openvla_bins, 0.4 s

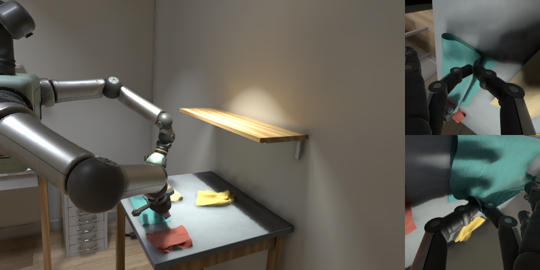R -148 277 1064, -2 53 85, -60 -68 41, 0, tips 0 0 141, 23 77 145, 0 9 150, -23 77 145. L -235 221 1264, -31 92 -25, 65 39 65, 0, tips 0 10 146, 23 -83 144, 0 -6 148, -23 -85 143. Base. Camera 560, 7 -97 -22

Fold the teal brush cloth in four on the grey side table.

132 133 131 125 132 134 0 128 128 128 128 128 128 128 128 128 128 128 128 132 133 131 127 126 130 1 128 128 128 128 128 128 128 128 128 128 128 128 128 128 128
